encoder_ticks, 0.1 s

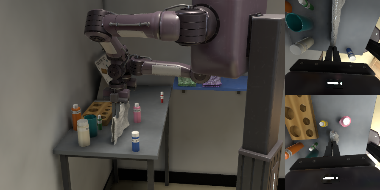R joints 29 -8 -27 69 25 -94 64, 584 -50 138, 10 -4 -99, -88 -47 -7, 4. L joints 92 21 -120 88 -61 -2 95, 500 110 138, 6 4 -100, -88 -47 -7, 4. Torso joints 863. Base. Camera -411 1115 688, 57 -76 -32, -80 -60 -2
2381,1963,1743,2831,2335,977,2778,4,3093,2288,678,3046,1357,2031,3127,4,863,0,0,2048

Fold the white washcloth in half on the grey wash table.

2396,1951,1750,2809,2333,988,2778,0,3098,2288,677,3033,1355,2035,3116,0,863,0,0,2048
